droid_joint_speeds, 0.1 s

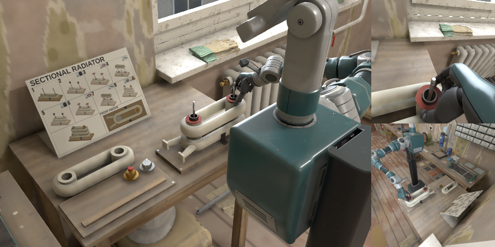R joints 56 80 -74 96 56 -32 77, 573 -410 133, 27 38 -89, 82 -57 1, 35, tips 15 10 125, 16 77 126, 7 44 66, -10 42 59, -22 41 53. Torso joints 732. Base. Camera -291 550 941, 62 -52 -59, -65 -76 -1

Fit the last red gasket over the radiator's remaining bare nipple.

[0.01, 0.03, 0.01, 0.03, 0.02, -0.01, -0.02, 0.66, 0.000, -0.020, 0.000, 0.000, 0.030, 0.010, 0.000, 0.000, 0.000, 0.000, 0.000, 0.000, 0.000, 0.000, 0.000, 0.000, 0.000, 0.000, 0.00]
